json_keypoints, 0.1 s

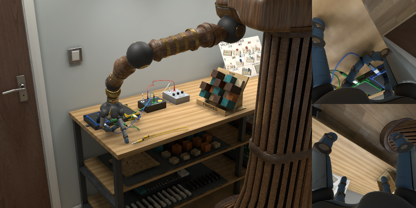R 409 -498 283, 0 0 -100, 0 100 0, 195, tips 0 -110 179, 109 0 179, 0 109 179, -109 0 179. L 422 720 20, 13 6 -99, -35 94 1, 1, tips 0 10 163, 136 3 165, 2 -11 163, -130 -4 170. Base. Camera -1330 1166 938, 85 -34 -39, -38 -93 -1
{"right": {"points": [409.1, -497.7, 403.3, 409.1, -605.3, 283.2, 409.2, -389.9, 283.4], "thumb": [0.0, -109.6, 178.9], "index": [109.5, 0.0, 179.0], "middle": [0.0, 109.4, 179.0], "ring": [-109.4, 0.0, 179.0]}, "left": {"points": [406.0, 713.3, 138.7, 417.9, 729.9, 19.9, 425.2, 710.1, 19.8], "thumb": [0.0, 9.7, 162.8], "index": [135.5, 2.7, 165.5], "middle": [1.8, -10.9, 162.7], "ring": [-129.8, -3.6, 169.5]}, "base": [0.0, 0.0, 0.000]}

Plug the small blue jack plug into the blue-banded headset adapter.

{"right": {"points": [410.0, -496.9, 403.3, 409.9, -604.6, 283.3, 410.0, -389.2, 283.4], "index": [109.4, 0.0, 179.0]}, "left": {"points": [415.6, 717.1, 132.5, 427.4, 732.4, 13.6, 434.2, 713.1, 13.6], "thumb": [0.0, -14.9, 137.6], "index": [126.3, 0.4, 171.5], "middle": [0.1, 24.4, 123.7], "ring": [-122.8, 0.4, 173.9]}, "base": [0.1, 0.0, 0.000]}
